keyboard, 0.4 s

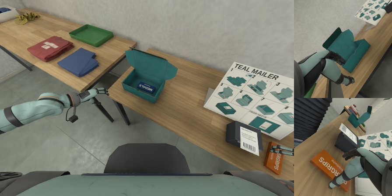R 653 545 9, 0 100 0, -72 0 70, 79, tips 12 -7 104, 18 85 105, 4 85 105. L -236 444 279, 28 92 28, -65 40 -64, 51, tips 13 -7 105, 18 -71 106, 4 -71 105. Base. Head 0 52. Camera 596, 0 84 53, 100 0 0

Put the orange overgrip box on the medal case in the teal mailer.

R> d1 f22 w2 q1
